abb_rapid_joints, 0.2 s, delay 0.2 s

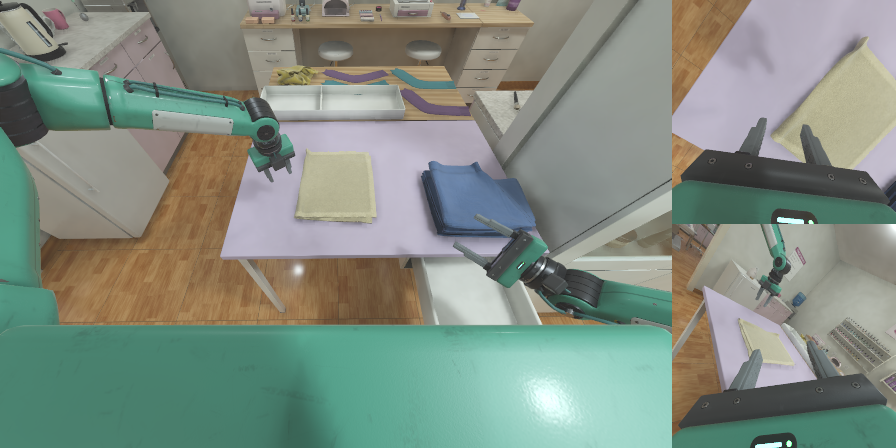R joints 45 95 -95 130 -128 -38 129, 400 -297 1038, 65 76 -1, 45 -38 80, 66. L joints 102 31 -122 94 87 -59 -87, 656 170 969, 20 1 -98, 49 -87 9, 50. Torso joints 710. Base. Head 0 56. Camera 125 -2 1488, 55 0 -83, 0 -100 0
T_ROB_R: MoveAbsJ [44.9,95.0,-94.7,130.2,-127.7,-38.2,128.8], vmax, fine, tool0;
T_ROB_R: g_MoveTo 65.8;
T_ROB_L: MoveAbsJ [102.0,31.2,-121.7,94.0,87.5,-58.8,-86.6], vmax, fine, tool0;
T_ROB_L: g_MoveTo 50.1;
Set_torso [709.8];
Set_base [0.0,0.0,0.0];
Set_head [0.0,56.2];

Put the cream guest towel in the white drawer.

T_ROB_R: MoveAbsJ [57.9,95.8,-95.0,131.1,-135.4,-29.1,142.5], vmax, fine, tool0;
T_ROB_L: MoveAbsJ [101.9,31.2,-121.7,94.0,87.4,-58.7,-86.6], vmax, fine, tool0;
Set_torso [710.9];
